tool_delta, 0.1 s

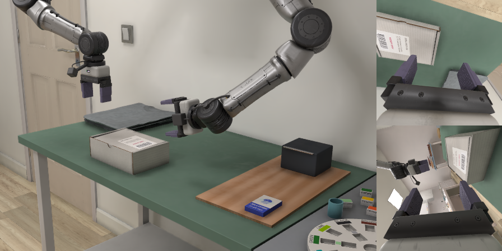R -51 353 1294, -71 21 67, 15 98 -15, 82. L -303 334 1491, 0 100 0, -73 0 68, 89. Base. Camera 1339, 0 28 96, 100 -1 0

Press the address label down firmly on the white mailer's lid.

R500500499500500500512 L501501500500500500504 B500500500
